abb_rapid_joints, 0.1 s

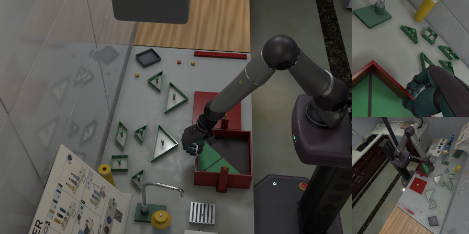R joints -23 44 -17 111 -110 -10 117, 507 86 76, -24 -5 -97, 96 14 -25, 5, tips 16 36 124, 21 57 126, 5 55 125, -13 51 121, -28 52 109. Torso joints 745. Base. Camera 482 1001 1363, 7 -64 -76, -99 -11 0
MoveAbsJ [-23.3,44.0,-17.0,110.7,-110.1,-10.0,117.0], vmax, fine, tool0;
g_MoveTo 4.7;
Set_thumb [16.0,35.9,124.5];
Set_index [21.3,56.6,125.7];
Set_middle [5.1,54.7,125.0];
Set_ring [-12.6,51.2,121.0];
Set_little [-27.7,52.0,109.0];
Set_torso [745.2];
Set_base [0.0,0.0,0.0];

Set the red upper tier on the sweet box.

MoveAbsJ [-25.3,43.4,-19.5,111.0,-111.5,-11.6,119.1], vmax, fine, tool0;
g_MoveTo 21.4;
Set_thumb [14.9,23.9,124.5];
Set_index [21.3,69.6,125.7];
Set_middle [5.1,65.7,125.0];
Set_ring [-12.6,68.2,121.0];
Set_little [-27.7,66.0,109.0];
Set_base [0.0,-0.1,0.0];
